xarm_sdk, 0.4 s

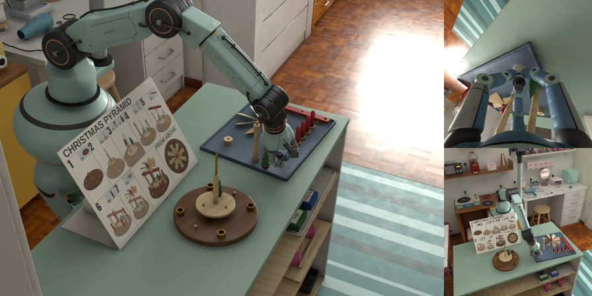R 624 105 60, 4 34 -94, -91 -38 -18, 12, tips 0 -11 146, 12 7 146, -14 8 146. Base. Camera 1080 -1228 1114, -36 73 -59, 90 44 0
arm.set_servo_cartesian([623.7, 105.5, 59.6, -169.1, 17.3, -64.3])
arm.set_gripper_position(71)
arm.move_thumb(0.0, -11.4, 145.8)
arm.move_index(12.3, 7.5, 145.7)
arm.move_middle(-13.8, 8.2, 145.7)
base.move(0.0, 0.0, 0.0)

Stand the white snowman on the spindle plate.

arm.set_servo_cartesian([635.1, 42.3, 69.8, -177.4, 3.1, -59.1])
arm.set_gripper_position(1)
arm.move_thumb(0.0, -3.9, 141.8)
arm.move_index(4.5, 1.6, 140.9)
arm.move_middle(-4.8, 2.7, 140.7)
